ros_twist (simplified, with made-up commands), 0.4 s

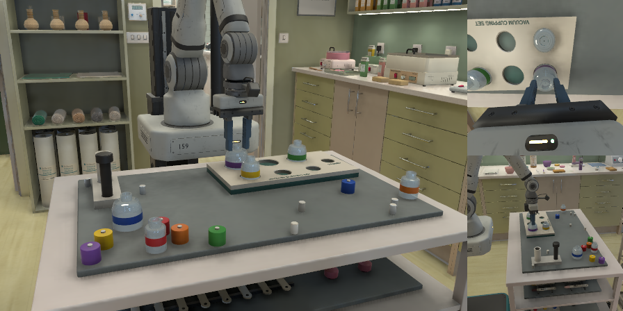R 419 28 87, -1 0 -100, 8 -100 0, 34. Base. Camera 1320 -330 351, -89 35 -29, 36 93 1

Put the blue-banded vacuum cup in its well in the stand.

twist: {linear: {x: 0.034, y: -0.051, z: 0.062}, angular: {x: 0.00, y: 0.00, z: 0.00}}
gripper: {position: 0.034}
cmd_vel: {linear: {x: 0.000, y: 0.000}, angular: {z: 0.000}}
